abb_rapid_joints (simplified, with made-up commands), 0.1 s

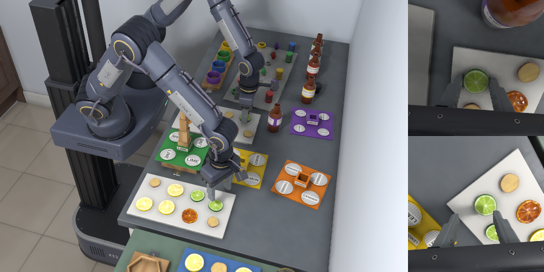R joints -7 34 -25 96 -9 47 24, 485 -318 909, 2 -2 -100, -54 -84 0, 53. L joints -28 48 -14 95 -12 44 30, 480 66 873, 1 -1 -100, 6 -100 1, 42. Torso joints 517. Camera 642 -1069 1876, -19 69 -70, 96 28 2
T_ROB_R: MoveAbsJ [-6.9,33.9,-25.3,95.5,-8.7,47.1,24.2], v10, fine, tool0;
T_ROB_R: g_MoveTo 53.1;
T_ROB_L: MoveAbsJ [-28.1,48.2,-14.4,95.4,-11.9,43.6,30.3], v10, fine, tool0;
T_ROB_L: g_MoveTo 42.1;
Set_torso [517.4];

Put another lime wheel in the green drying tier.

T_ROB_R: MoveAbsJ [-3.1,34.6,-24.3,93.9,-8.2,48.5,19.0], v200, fine, tool0;
T_ROB_L: MoveAbsJ [-28.1,48.4,-14.3,95.3,-11.9,43.6,30.3], v10, fine, tool0;
T_ROB_L: g_MoveTo 39.2;
